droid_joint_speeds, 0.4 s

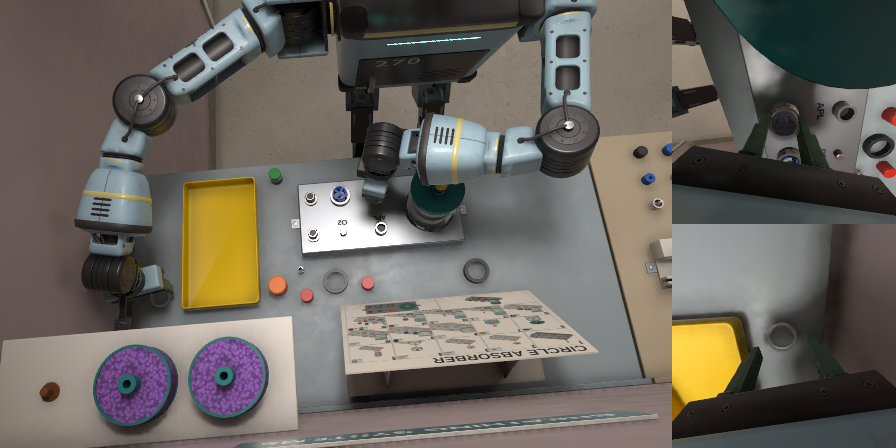R joints 108 63 -108 53 101 -75 -21, 509 -618 44, -1 0 -100, 17 -98 -1, 63. L joints 114 -6 -103 100 -89 76 -4, 320 -107 77, 0 0 -100, 94 -34 0, 37. Torso joints 458. Base. Camera 736 -205 1133, -31 0 -95, 7 100 -2

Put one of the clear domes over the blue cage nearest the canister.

[0.00, 0.00, 0.00, 0.00, 0.00, 0.00, 0.00, 0.43, -0.02, 0.00, -0.02, -0.01, -0.02, -0.01, 0.00, 0.74, 0.000, 0.000, 0.000, 0.000]
